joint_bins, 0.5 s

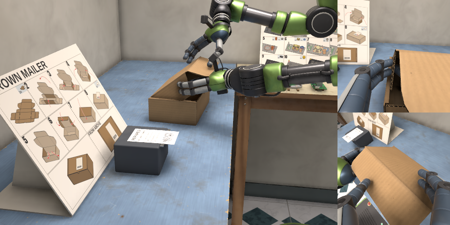R joints -3 4 100 59 -105 42, 523 -34 976, 42 54 -72, 77 -64 -3, 101, tips 0 -59 145, 12 58 147, -12 59 147. L joints -11 -17 93 91 -29 1, 544 102 922, 97 0 -25, 0 -100 -1, 0, tips 0 6 142, 12 -9 145, -12 -9 146. Torso joints 722. Base. Camera 280 1172 1252, 26 -90 -35, -96 -28 -1

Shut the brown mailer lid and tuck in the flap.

127 128 128 127 128 130 203 128 127 128 128 128 128 128 126 128 128 128 128 128 128 128 2 128 135 131 128 122 130 128 121 131 128 128 128 128
